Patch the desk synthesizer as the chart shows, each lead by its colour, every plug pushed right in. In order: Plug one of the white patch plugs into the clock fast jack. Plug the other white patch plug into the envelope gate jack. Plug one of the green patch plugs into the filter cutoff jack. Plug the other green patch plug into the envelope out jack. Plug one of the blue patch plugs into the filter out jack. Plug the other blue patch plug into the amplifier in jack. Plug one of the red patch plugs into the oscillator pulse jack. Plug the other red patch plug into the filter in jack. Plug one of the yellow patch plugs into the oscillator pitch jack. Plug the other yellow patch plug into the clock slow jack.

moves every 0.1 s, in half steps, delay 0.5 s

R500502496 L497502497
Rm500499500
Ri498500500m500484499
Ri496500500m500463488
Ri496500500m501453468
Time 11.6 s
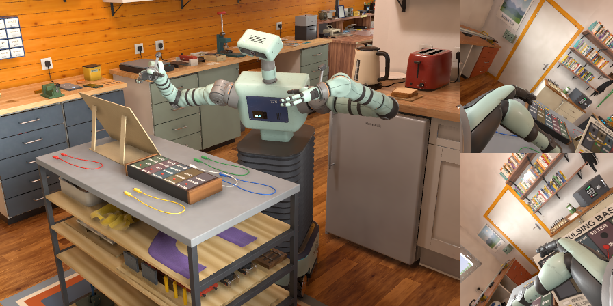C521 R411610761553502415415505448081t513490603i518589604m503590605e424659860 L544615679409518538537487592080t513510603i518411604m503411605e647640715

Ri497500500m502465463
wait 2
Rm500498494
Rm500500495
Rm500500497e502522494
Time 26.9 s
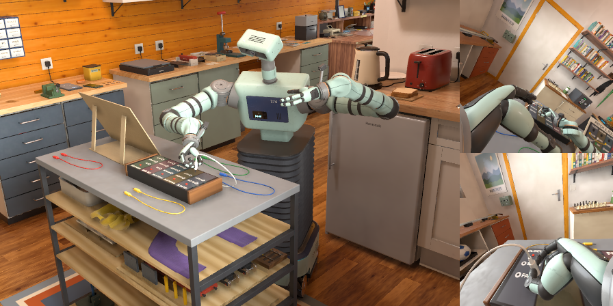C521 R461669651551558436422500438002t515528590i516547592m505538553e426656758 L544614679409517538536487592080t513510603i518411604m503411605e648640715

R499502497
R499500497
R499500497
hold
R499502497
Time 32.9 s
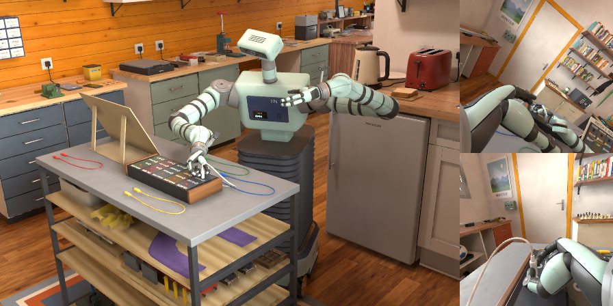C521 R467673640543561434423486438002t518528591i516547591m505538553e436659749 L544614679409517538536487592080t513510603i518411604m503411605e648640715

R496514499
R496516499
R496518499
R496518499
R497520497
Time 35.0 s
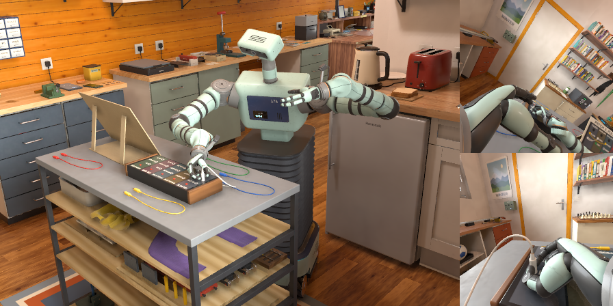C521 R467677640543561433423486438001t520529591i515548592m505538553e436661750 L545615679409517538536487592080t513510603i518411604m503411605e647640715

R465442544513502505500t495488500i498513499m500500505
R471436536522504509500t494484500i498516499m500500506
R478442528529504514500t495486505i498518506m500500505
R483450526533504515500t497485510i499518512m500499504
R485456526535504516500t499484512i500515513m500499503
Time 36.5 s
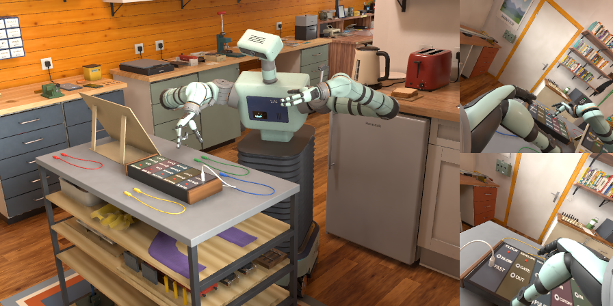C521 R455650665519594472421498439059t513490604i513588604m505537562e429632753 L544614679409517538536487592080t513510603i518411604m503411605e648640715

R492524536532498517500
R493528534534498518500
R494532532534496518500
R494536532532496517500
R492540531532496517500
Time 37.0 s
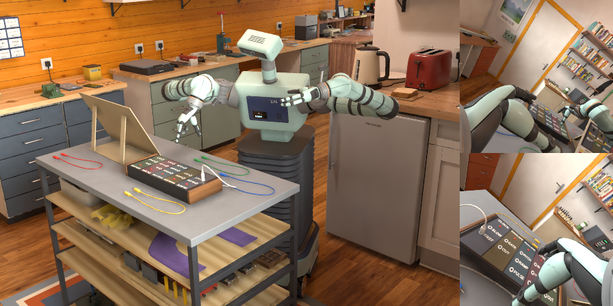C521 R453650678503600502421503438061t513489603i513588604m505537562e432624752 L544614679409517538536487592080t513510603i518411604m503411605e648640715

R492544531533496515500e512476498
R493552528533494515500e517474496
R496556522533494515500e521482491
R497550514526496510500e520490488
R497544503519498507500e514498491
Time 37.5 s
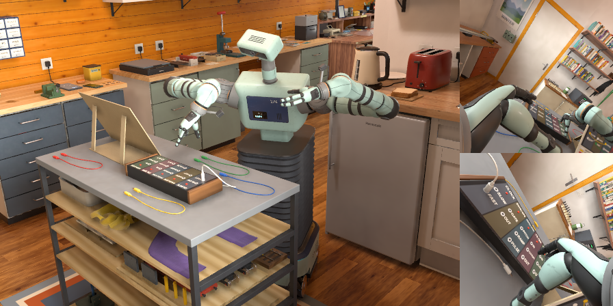C521 R451657690486594531422509438061t513489603i513588604m505537562e434620751 L544614679409517538536487592080t513510603i518411604m503411605e648640715

R497524497
hold
hold
hold
R497504497
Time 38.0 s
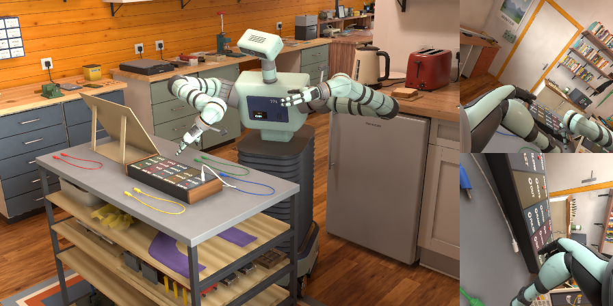C521 R450669698472578555423516438061t513489603i513588604m505537562e439618748 L544615679409517538536487592080t513510603i518411604m503411605e648640715

hold
hold
hold
R499518497
R499532497
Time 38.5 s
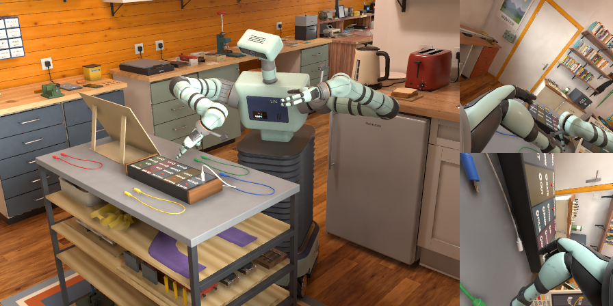C521 R450672698470576558423517438061t513489603i513588604m505537562e441619746 L544614679409517538536487592080t513510603i518411604m503411605e648640715

R497542497
R496544494
R496538494
R497528497
R498520499
R499514497
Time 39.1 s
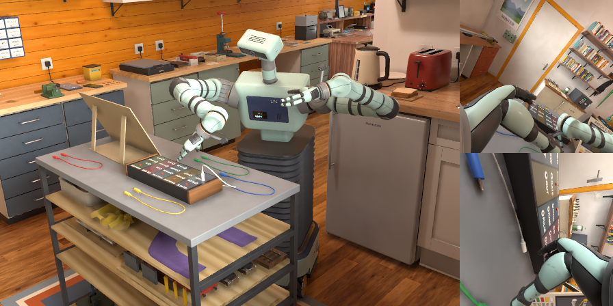C521 R450676698470576558423517438061t513489603i513588604m505537562e440621746 L544614679409517538536487592080t513510603i518411604m503411605e648640715

R501512498
R504510501
R509510506
R513508510
R518504514
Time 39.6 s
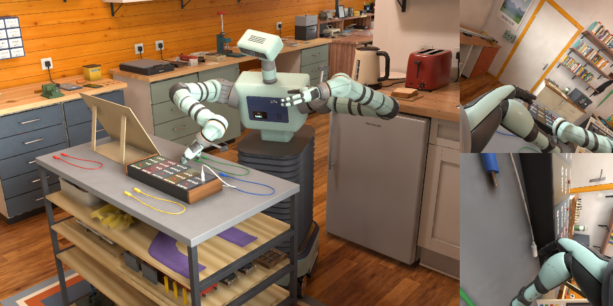C521 R450683698471576558423517438061t513489603i513588604m505537562e440626745 L544614679409517538536487592080t513510603i518411604m503411605e648640715

R524504516
R526504517
R526502517
R521504513e504484501
R512504507
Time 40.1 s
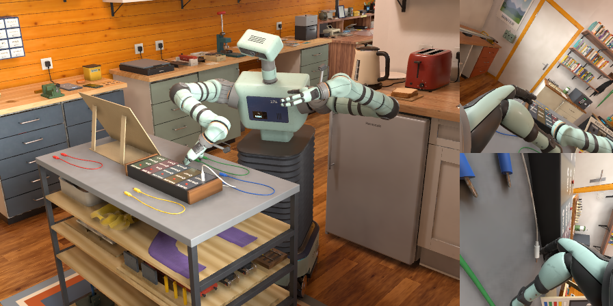C521 R452685700470576558423517438061t513489603i512588604m505537562e441626745 L544614679409517538536487592080t513510603i518411604m503411605e648640715

R506504502
hold
R497502497
R495502496i501501500
hold
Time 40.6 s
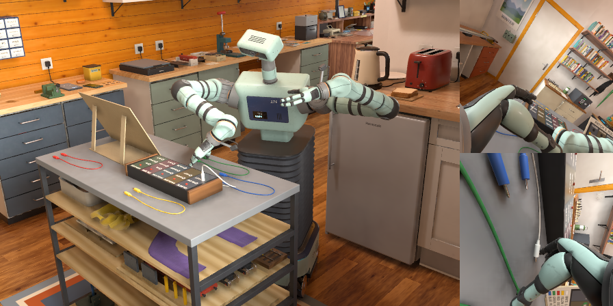C521 R459685705470576558423517438061t513489603i512588604m505537562e442623744 L544615679409517538536487592080t513510603i518411604m503411605e648640715

Ri500501500
hold
hold
hold
hold
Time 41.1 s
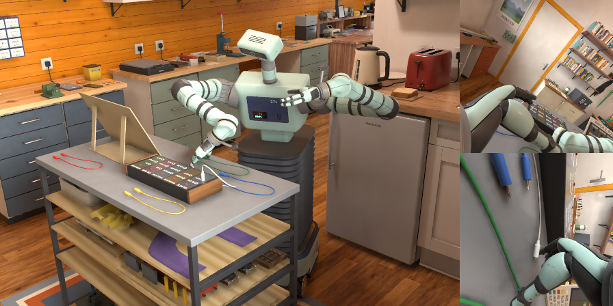C521 R460685705471576558423517438061t513490603i513589604m505537562e443623744 L544614679409517538536487592080t513510603i518411604m503411605e648640715

R495504491500502500500t500507501i500497501
R494504489500506500500t500510498i500492499
R493506491497510501500t500513493i500488494
R493506491497510501500t500512488i500488489
R493506491497508501500t500509494i500493496
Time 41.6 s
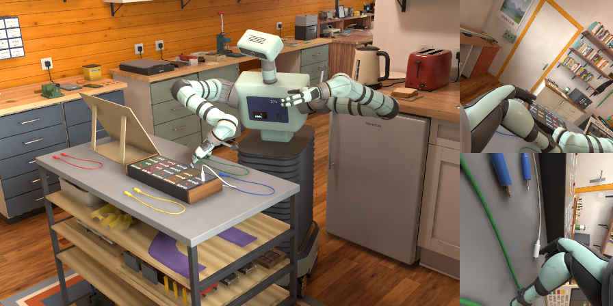C521 R460685705471576558423517438061t513489603i513588604m505537562e443623744 L544614679409517538536487592080t513510603i518411604m503411605e648640715

R493506491497508501500t500512498i501489498m500500498
R493506491498508499500t500501497i500498495m500500501
R492506488498510499500t500505498i501495498m500500499
R492508488499510502500t501512497i501489498m500500498
R493508491499508502500t501518495i502483496
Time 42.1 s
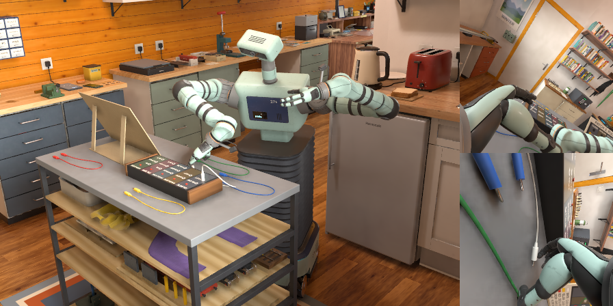C521 R458685703474576559419516444036t513506596i513573597m505537562e444623743 L544614679409517538536487592080t513510603i518411604m503411605e648640715

R492508493497508501500t500493499i499506497m500500501
R492508493497508501500t500492499i500505497
R493508491497508501500t499489500i498511499
R493508491497508501500t499493500i499507500m500500501
R494506493
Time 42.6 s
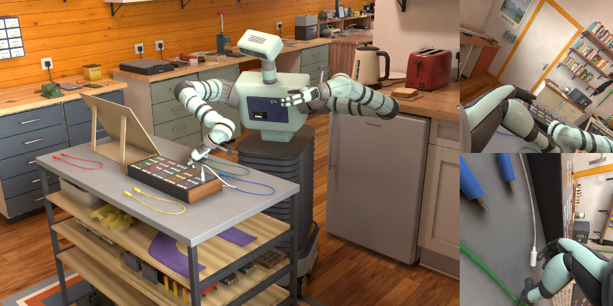C521 R457686701478577560414514451018t513518593i514561595m505537560e446623742 L544614679409517538536487592080t513510603i518411604m503411605e648640715

hold
hold
R495504496499504502500t500502499i500498499
R493506495496508505500t501508499i501492499
R494508493495508507500t501511499i501489500
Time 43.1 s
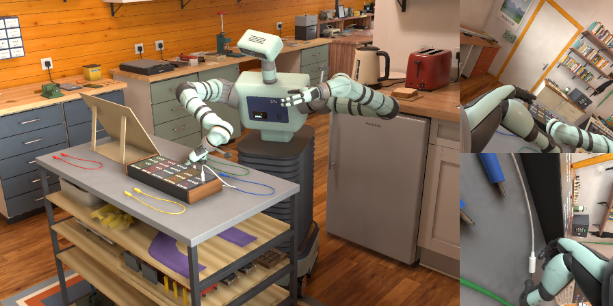C521 R456687700482578560410512457030t513511592i513568592m505537562e447624741 L544614679409517538536487592080t513510603i518411604m503411605e648640715

R494508493495508507500t501510499i501489500
R493508495498508506500t500501499i500498499
R491508494498508506500t500506498i501494497m500500498
R491508494495508507500t500498500i500498500m500500501
R493508495495508507500t500501500m500500501
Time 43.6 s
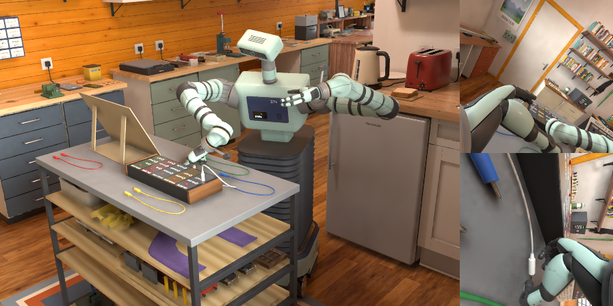C521 R455688699482579559409509460026t513513591i513565592m505537562e448624741 L544614679409517538536487592080t513510603i518411604m503411605e648640715

R493508495498508506500t501500500i500499500m500500501
R493508495498508506500t501508498i501492497m500500498e511482500
R494506498499506504500t501501500i500500501m499500500e508480501
R497504497499502502500t500501500i500499500e500484504
Rt500498501i499504501m500500501e498484506
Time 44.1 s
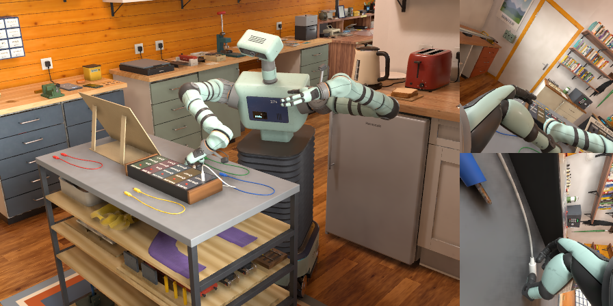C521 R454689699482580558405502468014t513520590i514557591m505537562e451625739 L544614679409517538536487592080t513510603i518411604m503411605e648640715

Rt500499501i499503501
hold
hold
R496504499t501504501i501496501
Ri501495500
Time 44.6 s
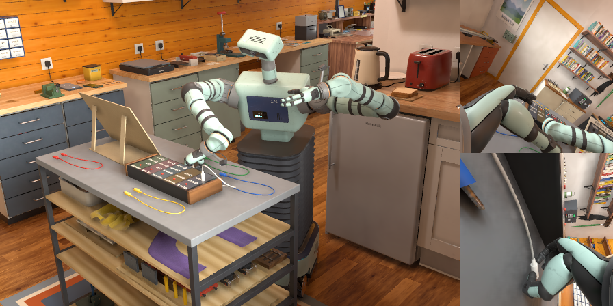C521 R453690698482580558404498472010t514523589i515554591m505536562e453624738 L544614679409517538536487592080t513510603i518411604m503411605e648640715

R497504497i501495500
Rt500503500i500495500
Ri500495500
Ri500495500
Rt500498500i500499500
R498504499t501503497i501495497m500500499
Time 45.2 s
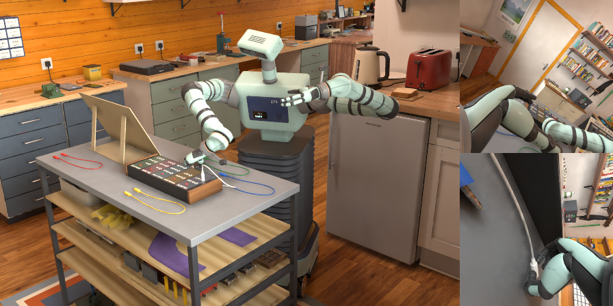C521 R453689698482580558404498472007t514526591i515553592m505536562e453624738 L544614679409517538536487592080t513510603i518411604m503411605e648640715

R499496497t501510494i502490493m500500497
R499484497t502512494i503489493
R499464497498500499500t501507497i501494497m500500497
R497444497493498497500t501505498i501495498m500500497
R498428495481494493500
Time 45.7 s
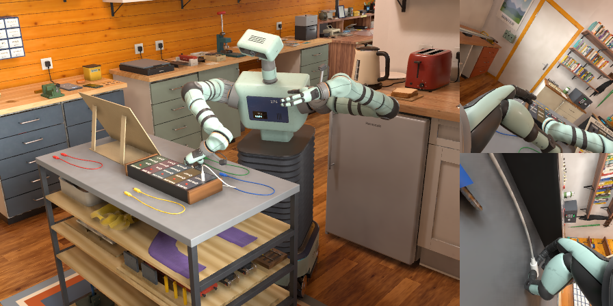C521 R453689698482580558404498472004t514526591i515549592m505536562e453624738 L544614679409517538536487592080t513510603i518411604m503411605e648640715

R496420494472492489500t500506497i501495497m500500497e453434548
R496422490468492487500t500507496i501493496
R495432481467492487500t501509495i502492495m500500498
R494440472467492487500t501511495i502491495m500500498
R492446467467490487500t501509495i502492495
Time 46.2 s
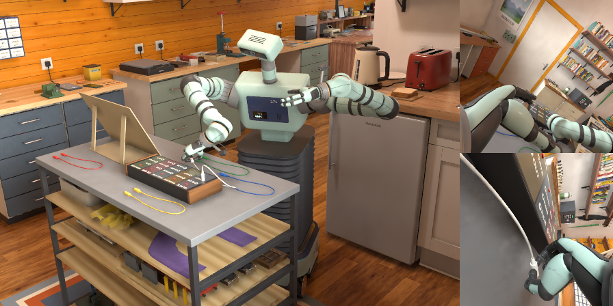C521 R453679698483583553404498471003t515527590i515548591m505537558e453617740 L544614679409517538537487592080t513510603i518411604m503411605e648640715

R491454462467490487500t501505498i500496498m500501498
R490458460465492484500t501506497i500494497
R492464456465492484500t501508497i500493496
R491468453467490485500t502509496i501491495
R489472451468490483500t502511495i502490494
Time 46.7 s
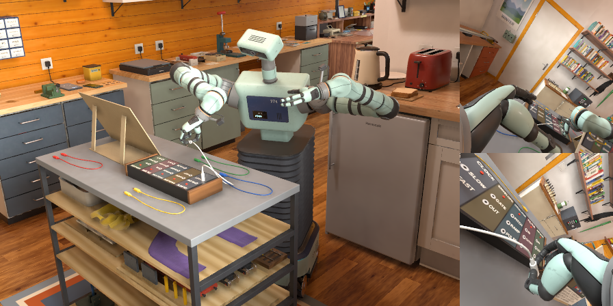C521 R452659693490597524407499464002t514528590i517548591m505537554e442606752 L544615679409517538536487592080t513510603i518411604m503411605e648640715

R490478449466490482500t502512494i502489493
R489484446466492482500t501513493i502488492
R488488444467492480500t502515492i503486492
R489496442467490480500
R489506440467490480500
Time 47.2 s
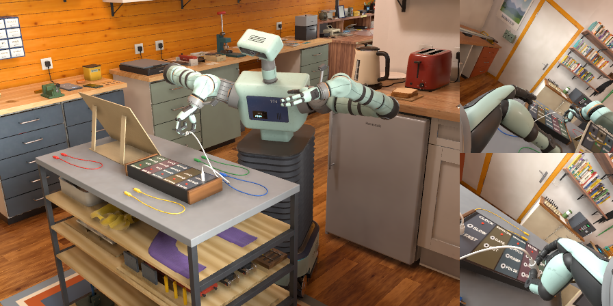C521 R451648680503600492410499456002t515528590i516548591m505538553e434607757 L544614679409517538536487592080t513510603i518411604m503411605e648640715

R490516438468490479500
R490526438468492479500
R492542443468492479500
R496556451468490477500
R498572462468490477500
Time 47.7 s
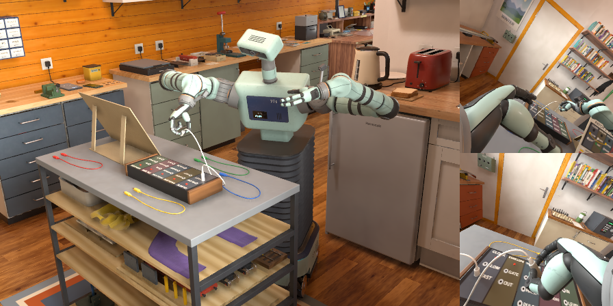C521 R449643665521591464414499448001t515528590i516547591m505538553e429614759 L544614679409517538536487592080t513510603i518411604m503411605e648640715

R502582473470492477500
R505580483478494480500
R506572490484494485500
R503552493490496492500
R500534494t501511495i502490494
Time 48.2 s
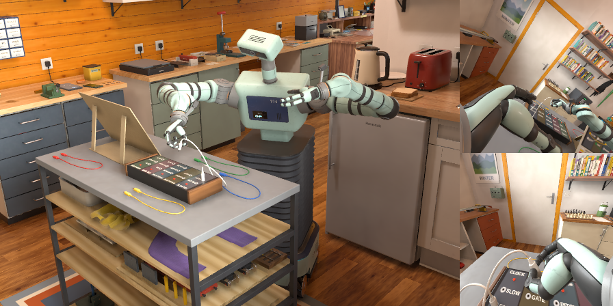C521 R448652650542570442419500441001t515528590i516547591m505538553e426627757 L544614679409517538536487592080t513510603i518411604m503411605e648640715

R500520496t500506497i501494497
hold
hold
Rt501507497
hold
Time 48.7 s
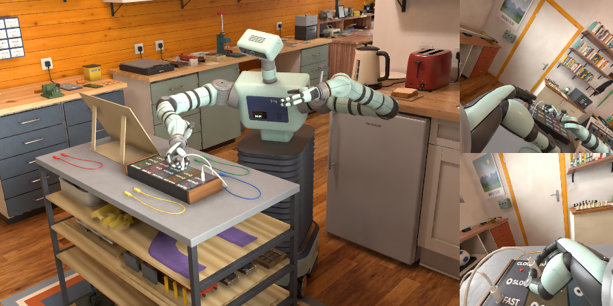C521 R450668647553554435422500437001t515528590i516547591m505538553e423643759 L544614679409517538536487592080t513510603i518411604m503411605e648640715

hold
R500510489
R502514484
R501514487
R500512494
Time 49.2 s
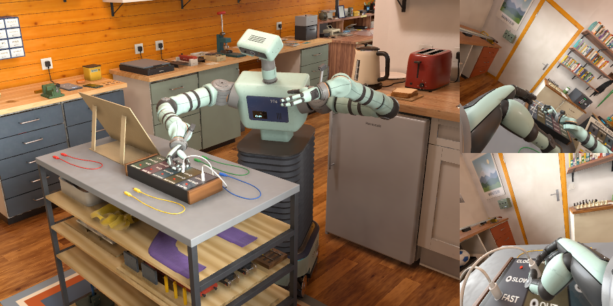C521 R450669647553554435422500437002t514528590i515547592m505538553e424645759 L544614679409517538536487592080t513510603i518411604m503411605e648640715

R497512497
R497512497
R497510497
R497510497
R496510499499502508500t501509496i502492495
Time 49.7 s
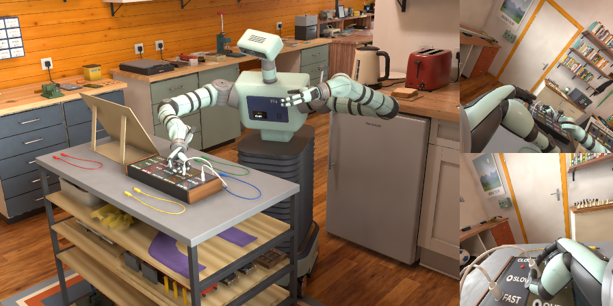C521 R451671645553554435422500437002t515528590i515547592m505538553e425646757 L544615679409517538536487592080t513510603i518411604m503411605e648640715

R493508502498502516500t501510495i502490494e489496511
R492508503496500520500t501512495i502489494e487496512
R492506503496500520500t500513494i501488493e489500513
Rt500515492i501487491
R494506498499500504500i503486491
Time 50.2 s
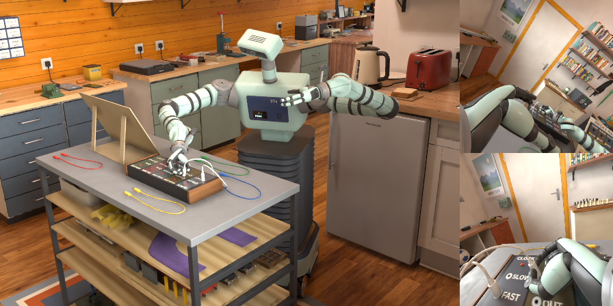C521 R451672645552555434422499437002t515528590i515547592m505538553e425647757 L544614679409517538536487592080t513510603i518411604m503411605e648640715

hold
hold
hold
R496508499t500518490i504484489
Rt500520488i504483487
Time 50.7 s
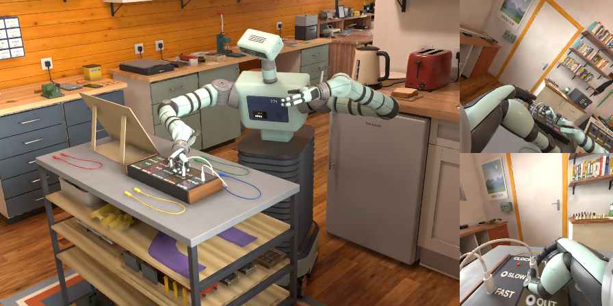C521 R450673646544560433423487438002t517528591i516547592m505538553e425647758 L544614679409517538536487592080t513510603i518411604m503411605e648640715

R496510499i504482487
R494512498
R494514500t500520487
R494516500
R494516500
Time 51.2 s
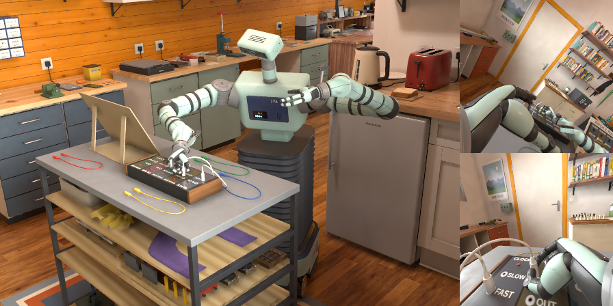C521 R450673646543559432423486438002t517528591i515547592m505538553e425648758 L544614679409517538536487592080t513510603i518411604m503411605e648640715

R494518500
R494518500
R494520498
R496520499
R496522499
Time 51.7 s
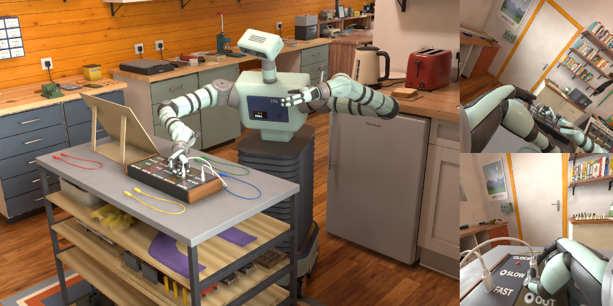C521 R450674646543559432423486438002t517528591i516547592m505538553e424648758 L544614679409517538536487592080t513510603i518411604m503411605e648640715

R496524499
R496524499
R496522499
R496524499
hold
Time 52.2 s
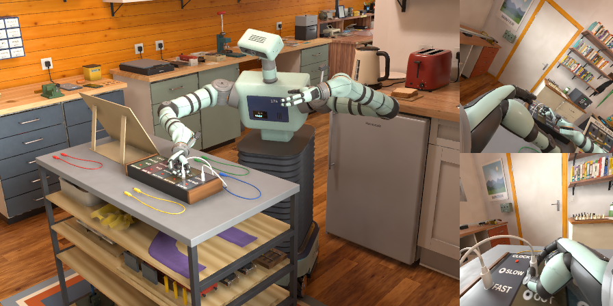C521 R450675647543559432423486438001t519528590i516547592m505538553e424649758 L545614679409517538536487592080t513510603i518411604m503411605e648640715

R494524498
hold
hold
R497512497t499510495i502489494
R497504497500500500500t499500500i500499500
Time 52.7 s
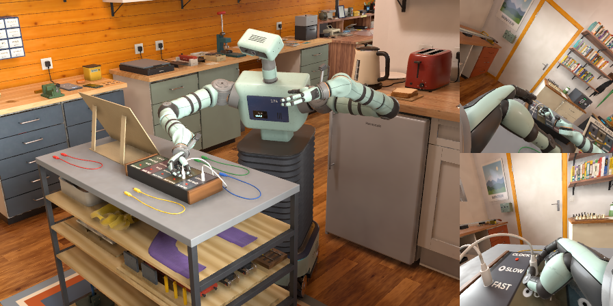C521 R450676647543559432423485438001t519529590i516548592m505538553e425650758 L545614679409517538536487592080t513510603i518411604m503411605e648640715

R497500497t500499500i500501500
R496498500t500498500i500502500
R488492515t500498500i500502500
R477480530t500498500i500503500e466470538
R468452543507502498500t498494500i499508500m500499504
R465430551515506500500t497496500m500499506
R474422554526508504500t496498500m500499506
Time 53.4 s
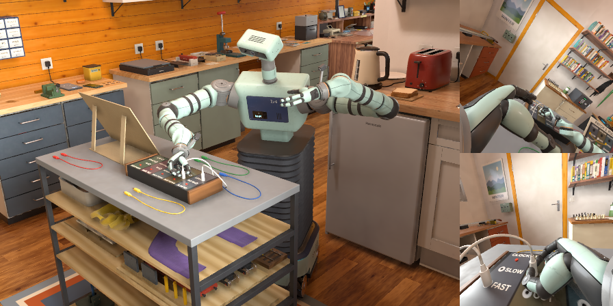C521 R449675647543559432423485438004t519527590i515549592m505538553e424650759 L544614679409517538536487592080t513510603i518411604m503411605e647640715

R488430558535508505500i500501499m500500505
R503446563538506508500m500500504
R514464568541504512500
R520478570540504514500
R522484569538502517500
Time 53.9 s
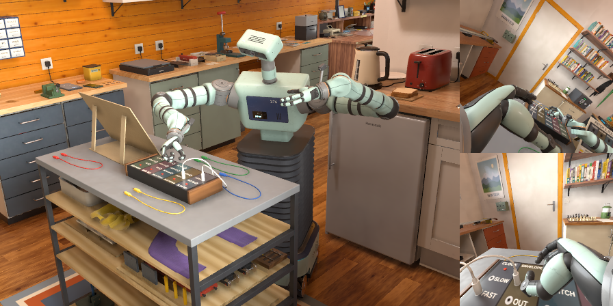C521 R443663658541564435421489440012t517522590i514556592m505536557e417640767 L544614679409517538537487592080t513510603i518411604m503411605e648640715

R522488565538500519500
R522490563538498519500e513446510 Le507492509
R523494561535496520500
R525494562533496524500
R525496562533494524500
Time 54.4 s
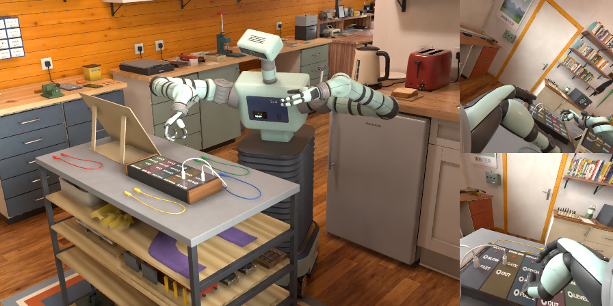C521 R445651677530585458418501443012t515522590i515556591m505536562e416623773 L544614679409517538537487592080t513510603i518411604m503411605e648640715

R524498559533492524500
R524500559531492525500
R526502560530490527500
R528504560530488527500
R528508560528488526500
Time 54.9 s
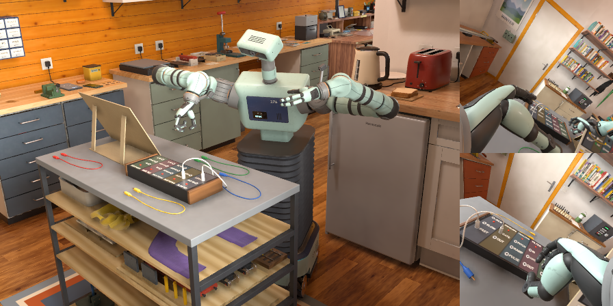C521 R452649696512598487419502442012t515522590i515556591m505536562e420611773 L544614679409517538537487592080t513510603i518411604m503411605e648640715

R528516560526486527500
R528526559526486527500
R523548539526486527500
R517572517526484527500
R509590504525482525500e537522439
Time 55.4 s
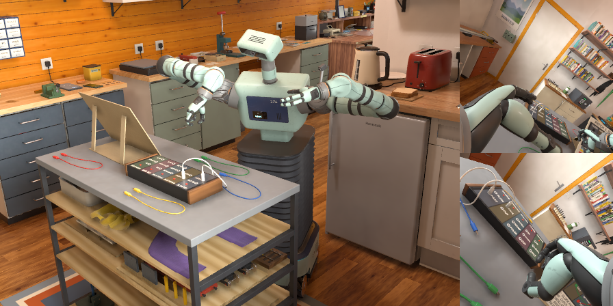C521 R458649714488598513424499435012t515522590i515556591m505536562e425601772 L544614679409517538537487592080t513510603i518411604m503411605e648640715

R505596498523482524500e531536437
R501588496519484518500
R501572498511488511500
R500550500504494506500
R498532499
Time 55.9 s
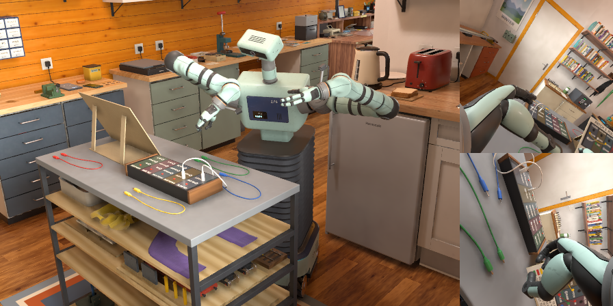C521 R464661725460586531435497424012t515522590i515556591m505536562e435596765 L544614679409517538536487592080t513510603i518411604m503411605e648640715

R497518497
hold
hold
R498502499
hold
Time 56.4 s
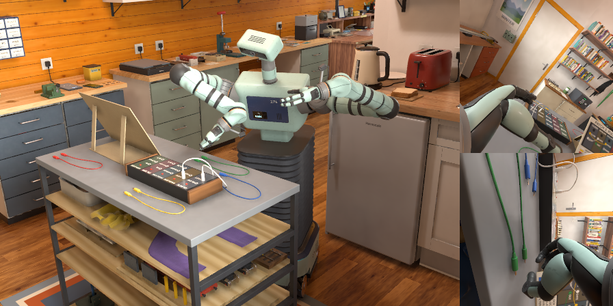C521 R464679726446576535443498418012t515522590i515556591m505536562e441607751 L544614679409517538536487592080t513510603i518411604m503411605e648640715

hold
hold
R493518495
R489534496
R489540496e494522493
R493538495501500498500
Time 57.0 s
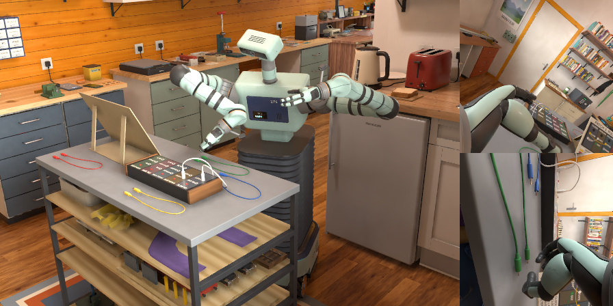C521 R464680726446576535443498418012t515522590i515556591m505536562e441608750 L544614679409517538536487592080t513510603i518411604m503411605e648640715

R497530497
R498522499
hold
hold
hold
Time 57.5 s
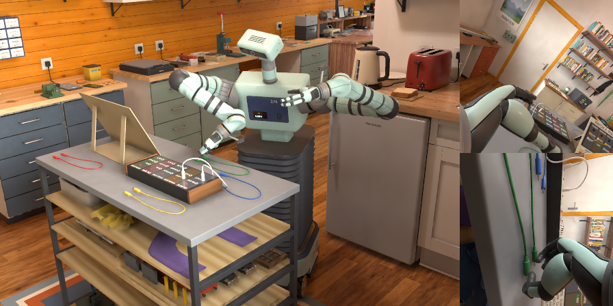C521 R463686725446576536443498418012t515522590i515556591m505536562e440613749 L544614679409517538536487592080t513510603i518411604m503411605e648640715

hold
hold
R496504499t501504500i500496500
R496502499
Ri500495500
Rt500503500i500495500
